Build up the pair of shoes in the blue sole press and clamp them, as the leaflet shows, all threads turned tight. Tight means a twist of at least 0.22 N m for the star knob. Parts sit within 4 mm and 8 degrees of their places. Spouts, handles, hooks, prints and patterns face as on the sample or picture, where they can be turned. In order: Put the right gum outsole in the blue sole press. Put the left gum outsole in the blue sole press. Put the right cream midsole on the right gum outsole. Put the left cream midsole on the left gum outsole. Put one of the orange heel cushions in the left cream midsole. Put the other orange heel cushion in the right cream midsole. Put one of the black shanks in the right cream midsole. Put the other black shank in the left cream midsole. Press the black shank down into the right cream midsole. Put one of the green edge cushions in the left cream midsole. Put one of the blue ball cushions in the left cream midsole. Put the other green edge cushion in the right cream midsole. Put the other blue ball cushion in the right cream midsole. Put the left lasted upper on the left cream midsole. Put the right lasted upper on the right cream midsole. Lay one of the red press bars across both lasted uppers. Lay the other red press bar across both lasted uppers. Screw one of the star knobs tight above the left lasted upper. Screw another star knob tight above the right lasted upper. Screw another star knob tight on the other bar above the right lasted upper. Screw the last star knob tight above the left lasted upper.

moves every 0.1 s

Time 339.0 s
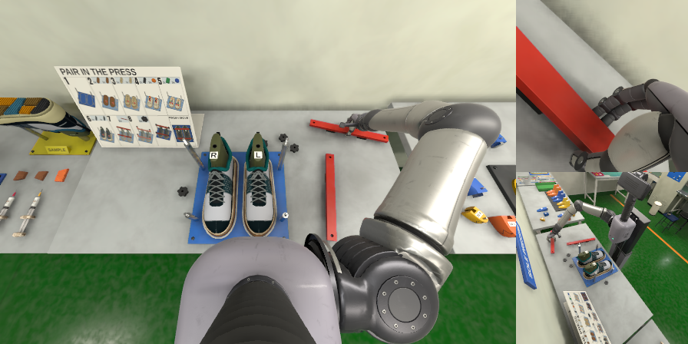C566 R601654368500600500529500596037t513515604i520565606m505564605r492534555e583558293 E500566

Rt500504500m500495500
Ri500494500m500495500
Rt500504500i500494500m500495500
Rt500499500i500498500m500499500
Rt500508499i500496499m500497499r500500499
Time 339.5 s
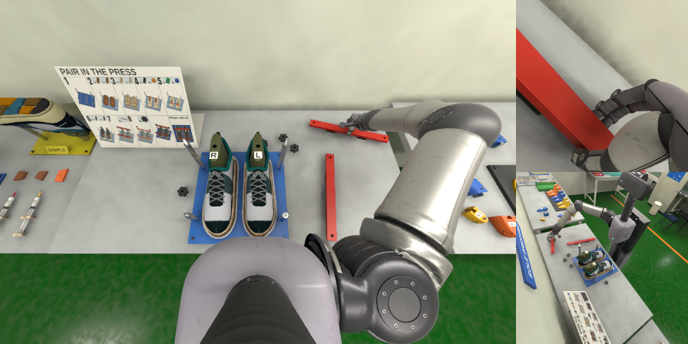C566 R601654368500600500529500596030t513517605i520559606m505559605r492534555e583558293 E500566

Rt501517496i499492498m500494498r500500497
Rt502523494i499489497m500491497
hold
Rt502522493i499487496m500489496r500500498
Rr500500498
R499497499m499489496r500500498
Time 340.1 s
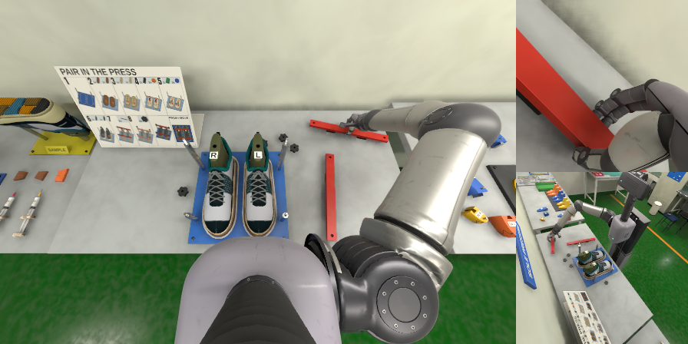C566 R601654367500600500529500596026t513519604i521558605m506558605r492534551e583558293 E500566

R499495499r500500498
R499491499e506497495
R499486499t502523493r500500498
R499481499
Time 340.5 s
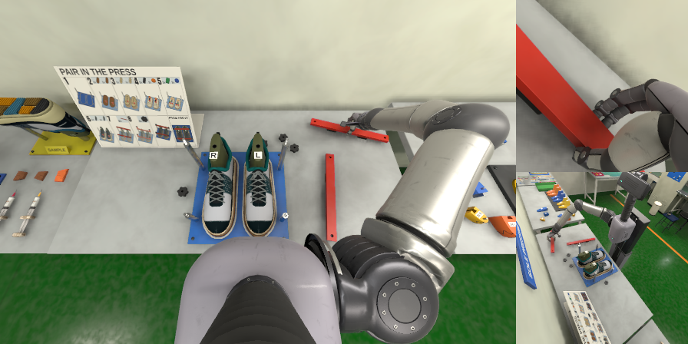C566 R601652367500600500529500596027t513519604i521558605m505558605r492534549e584557291 E500566

R499478499
R499480499i498488497r500501499
hold
hold
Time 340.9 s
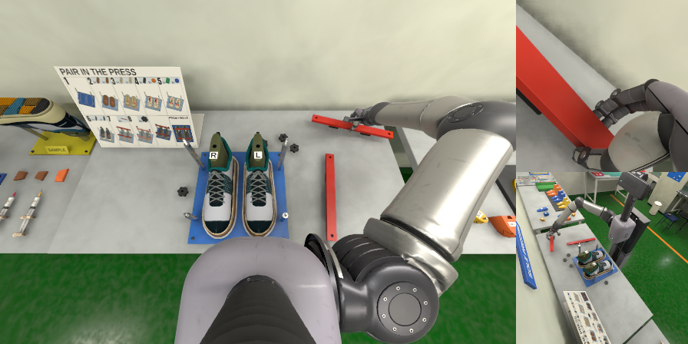C566 R601646368500600500528500596027t513519604i520558606m505558605r492535548e586553289 E500566

R498497499
Rr500501499
hold
R499489498
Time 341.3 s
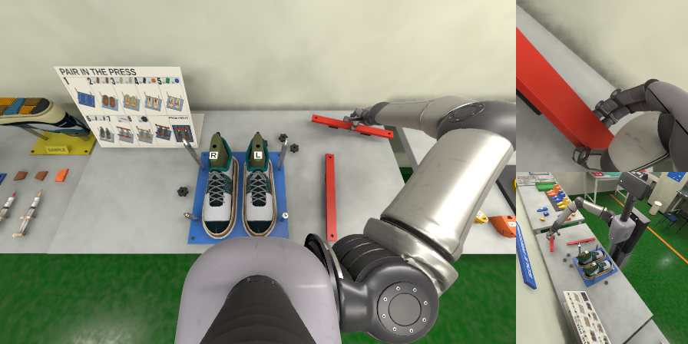C566 R601646367500600500529500596027t513519604i520558606m505558605r492536547e586553289 E500566

R499474498
R498453498501499500500
R497434498
R492422496500498500500e515468467
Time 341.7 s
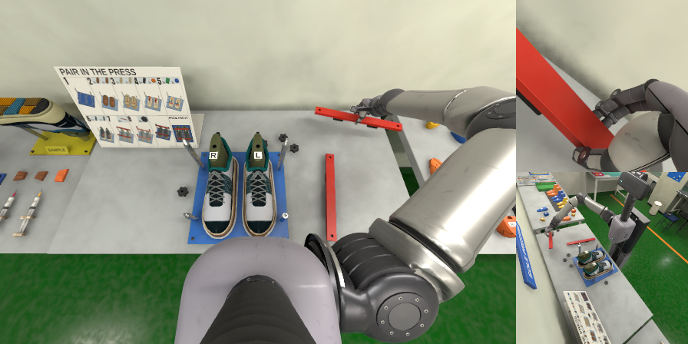C566 R601631367500600501528499596027t513519604i520558606m505558605r492536547e588546284 E500566

R487417493500497500500e512467465
R476419489500497500500e507466466
R464424484500496500500e499463468
R449435479500496500500e492462472
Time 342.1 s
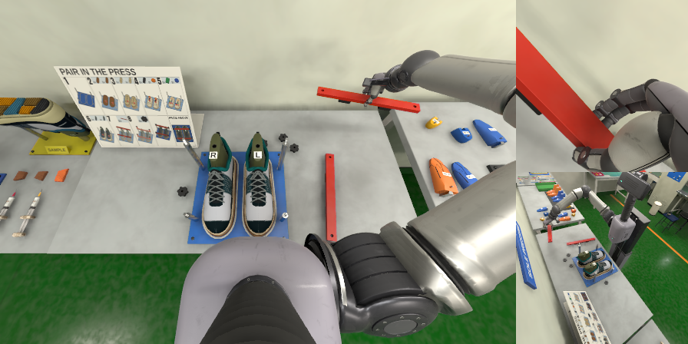C566 R592604364499600501524499597027t513519604i520558606m505558605r492536547e591534272 E500566

R438447474499496499500e485461475
R430459471499496499500e480462479
R425469469500496500500e475464483
R422478468500496500500e471466486
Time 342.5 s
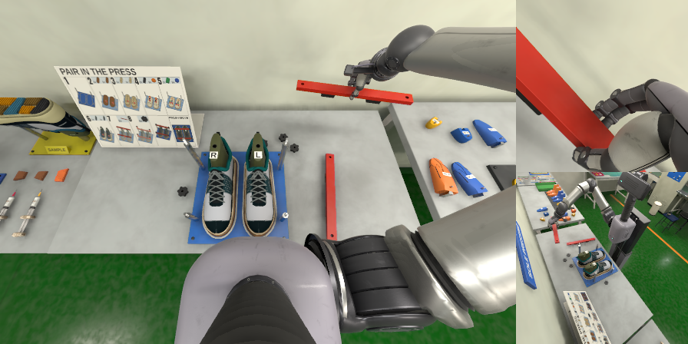C566 R569591355500600501519499598027t513519604i520558606m505558605r492536547e585521265 E500566

R420484468500496500500e467469489
R420488468500496500500
R420491468499496500500
R420493467499496501500e459477496
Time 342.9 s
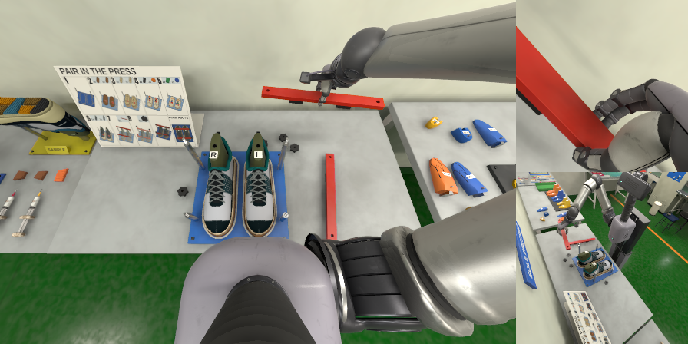C566 R542587345500600501515499599027t513519604i520558606m505558605r492536547e572510262 E500566

R420495467499496500500e457480498
R420497467500496500500e464487502
R420499468500496500500e475496512
R420501468500495501500e484505524
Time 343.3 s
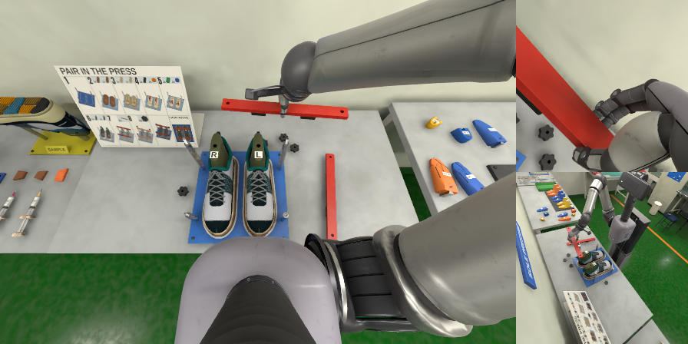C566 R515587334501600501510499599027t513519604i520558606m505558605r492536547e559505263 E500566

R421502468500495501500e481508530
R425506470500495501500e468505526
R432512473500495501500e457502519
R447520478500495500500e456502513
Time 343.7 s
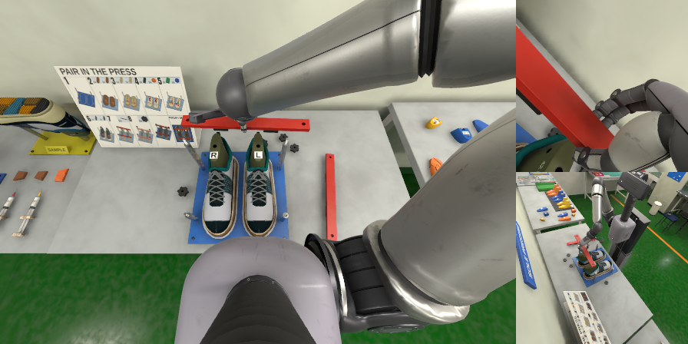C566 R490590324500600501505499600027t513519604i520558606m505558605r492536547e549506271 E500566

R467528486500495500500e464505512
R484527493t503523493
R496518498
hold
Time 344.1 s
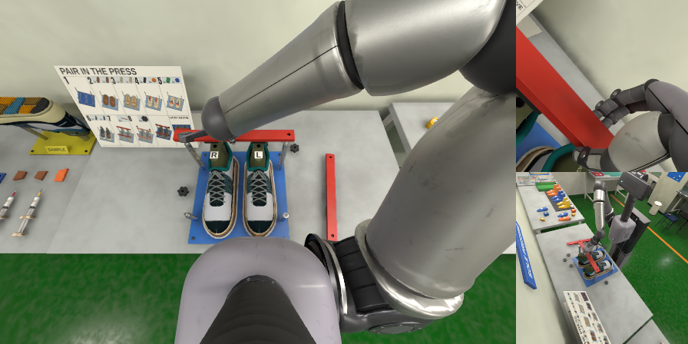C566 R484599322500600501501499600027t513519604i520558606m505558605r492536547e539508275 E500566

hold
hold
hold
hold
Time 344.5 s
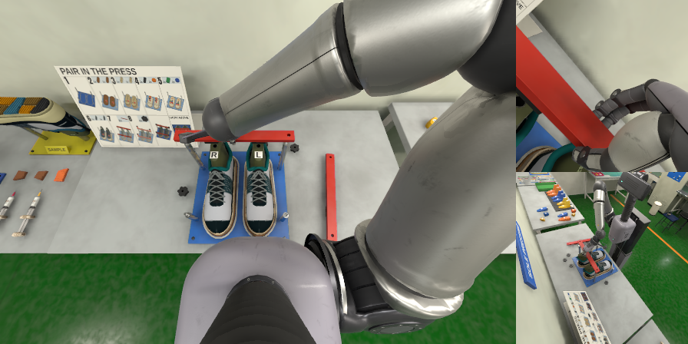C566 R484599322500600501501499600027t513519604i520558606m505558605r492536547e539508275 E500566

hold
R500499499
hold
hold
